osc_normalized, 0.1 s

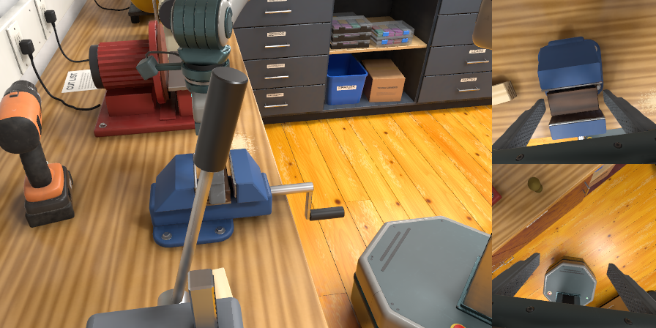R 601 43 1094, 0 0 -100, 0 -100 0, 128. L 355 709 952, 0 0 -100, 71 -71 0, 110. Camera -50 1132 1396, 50 -63 -59, -79 -61 -2

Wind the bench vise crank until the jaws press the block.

[0.000, 0.000, 0.000, 0.000, 0.000, 0.000, -1.00, -0.034, -0.028, 0.071, 0.000, 0.000, 0.000, -0.66]
